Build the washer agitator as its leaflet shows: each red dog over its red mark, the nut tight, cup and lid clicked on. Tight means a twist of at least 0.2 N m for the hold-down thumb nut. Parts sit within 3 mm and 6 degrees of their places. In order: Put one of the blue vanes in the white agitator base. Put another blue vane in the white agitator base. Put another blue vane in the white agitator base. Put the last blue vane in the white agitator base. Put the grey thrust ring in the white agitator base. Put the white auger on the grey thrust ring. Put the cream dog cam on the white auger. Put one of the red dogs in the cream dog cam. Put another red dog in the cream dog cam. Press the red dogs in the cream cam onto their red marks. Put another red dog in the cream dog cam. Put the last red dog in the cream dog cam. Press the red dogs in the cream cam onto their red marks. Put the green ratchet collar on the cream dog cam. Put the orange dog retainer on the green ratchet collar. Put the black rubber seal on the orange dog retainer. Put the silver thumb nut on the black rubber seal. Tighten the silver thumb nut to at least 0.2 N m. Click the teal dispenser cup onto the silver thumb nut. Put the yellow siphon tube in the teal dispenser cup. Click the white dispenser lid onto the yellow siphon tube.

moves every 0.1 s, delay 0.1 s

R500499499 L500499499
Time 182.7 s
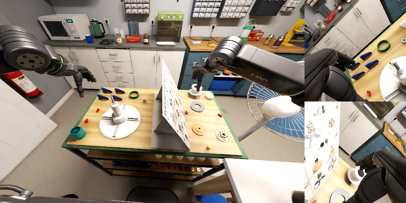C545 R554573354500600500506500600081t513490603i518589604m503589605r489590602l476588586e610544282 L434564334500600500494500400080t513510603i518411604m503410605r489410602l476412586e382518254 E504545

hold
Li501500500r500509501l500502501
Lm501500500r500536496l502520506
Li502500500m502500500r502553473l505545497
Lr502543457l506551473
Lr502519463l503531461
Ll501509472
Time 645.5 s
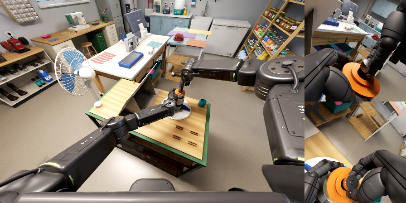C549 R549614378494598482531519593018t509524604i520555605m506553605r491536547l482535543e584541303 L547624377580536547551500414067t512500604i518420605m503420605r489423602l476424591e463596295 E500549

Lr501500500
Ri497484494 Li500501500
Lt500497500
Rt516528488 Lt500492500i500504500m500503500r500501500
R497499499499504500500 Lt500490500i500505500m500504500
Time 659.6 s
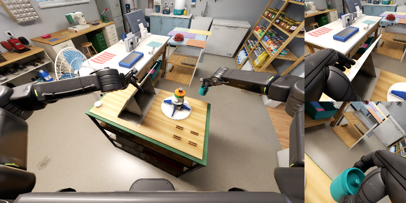C548 R588613382501600501525499597046t513509605i520568605m505568605r492535548l482535543e605544291 L483584352557578526541500409080t513511603i518412605m503411605r490410602l476412585e397555292 E500549

R461449494500492500500e496476499
R451464493500492500500
R441479492500492501500
R433490491499492501500
R430496490499492500500
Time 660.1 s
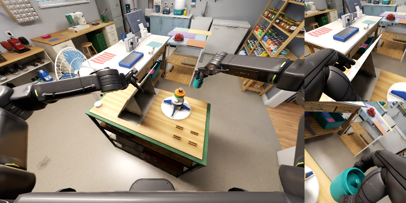C548 R569599380500600501514499599046t513509605i520568605m505568605r492535548l482535543e602537292 L483584352557578526541500409080t513511603i518412605m503411605r490410602l476412585e397555292 E500549

R434501491500493500500
R444508491500494500500
R460510493500495501500
R477508495
hold
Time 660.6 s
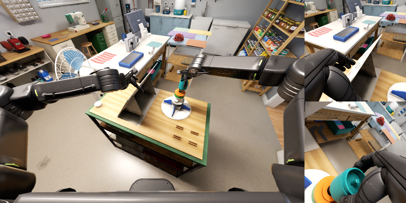C548 R548601378500600501506499600046t513509605i520568605m505568605r492535548l482535543e595536298 L483584352557578526541500409080t513511603i518412605m503411605r490410602l476412585e397555292 E500549

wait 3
R500499499
hold
hold
R502500500
R503504500500500501500
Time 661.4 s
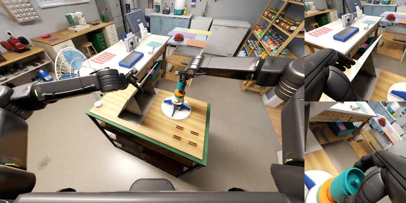C548 R548602378500600501506500600046t513509605i520568605m505568605r492535548l482535543e594537298 L483584352557578526541500409080t513511603i518412605m503411605r490410602l476412585e397555292 E500549

R503509500
R502513499e497504503
R501517499
R500517499
R500517498
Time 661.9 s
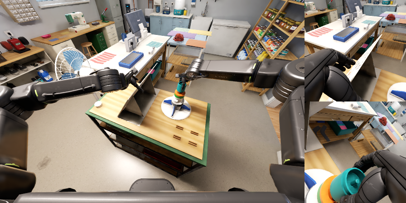C548 R548608378499600500506500600046t513509605i520568605m505568605r492535548l482535543e594539299 L483584352557578526541500409080t513511603i518412605m503411605r490410602l476412585e397555292 E500549

R500515498
R500513498
R500509499
hold
hold
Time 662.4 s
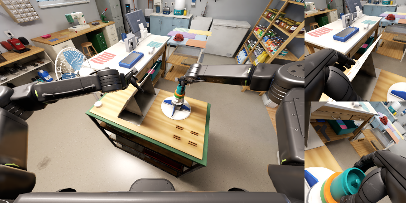C548 R548612378499600501506499600046t513509605i520567605m505568605r492535548l482535543e593541300 L483584352557578526541501409080t513511603i518412605m503411605r490410602l476412585e397555292 E500549

hold
R500502499t502531493i499484497m500484496r499501499
R500500499t501523496i499488498m500487497
R500499499t501518498i499491499m500490498
R500498499t500515498i499493499m500492498
R500497498t500512499i500495500m500493499
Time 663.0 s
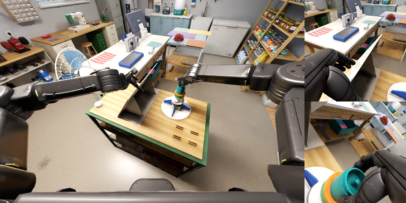C548 R548612378499600500506500600047t512508605i520567605m505568605r491536547l482535543e593541299 L483584352557578526541500409080t513511603i518412605m503411605r490410602l476412585e397555292 E500549

R500496498t500511499m500494499
Rt500509500i500496500m500495500
R499496498500500500500t500508500r500500501
Ri499497499m500495499l500500501
Rt500507500m500496499r500499501
Rr500499501l500499501
Rr500499502l501499501
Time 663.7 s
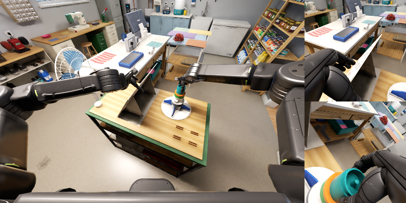C549 R548611378499600500506500600049t512507605i520568605m505568606r491535548l482534544e593540299 L483584352557578526541500409080t513511603i518412605m503411605r490410602l476412585e397555291 E500549

Rt500503500i500498500m500498500r500500501 L493499497500501503500
Rt501500500i500500501m500499500r500501499l500501500 L481497494500502507500
Rt500499500i500501500m500501500l500501499 L470495492500504512500
R500498498t500499500i500502500m500502500 L463494491500504515500
R500496499t500498500i500502500m500502500 L461494491501505516500
R500491499t500497500i500503500m500503500 L461494491501505516500
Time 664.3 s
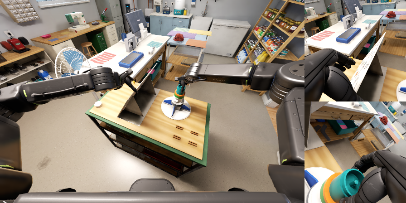C548 R548610378499600500506500600053t513505605i520570605m505571606r491536548l482535544e594540299 L472583350546586524536507407080t513511603i518412605m503411605r490410602l476412585e391552286 E500549

R500481499t500496500i500506500m500507500r500500501l500500501 L461494492502506516500
R500468497501500499500t500498500m500506499l500500503 L461494491503506517500
R500460489502499497500m500503499r500497504l500499503 L461495491503507517500e483491475
R500459476503498495500r500498504l501497503 L461494490504507517500
R499464460503497493500r500500502l501498503 L461494490504507516500
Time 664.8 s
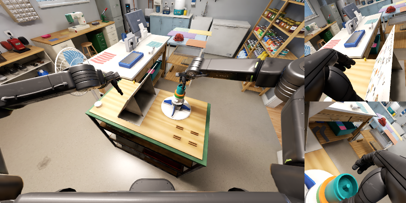C548 R548600376501600502505498600062t513502605i520576605m505577605r492534551l482534546e596534296 L457581347529593524527516405080t513511603i518412605m503411605r490410602l476412585e383549275 E500549

R499472446503497493500r500500502 L461494490505507516500
R499478436504497493500e524482473 L461495490505507516500
R500482432504496493500r500500502l500500501e523484472 L462495490506508516500
R500486441503497494500r500500502 L462495491506508516500
R500492461 L462495490507508516500
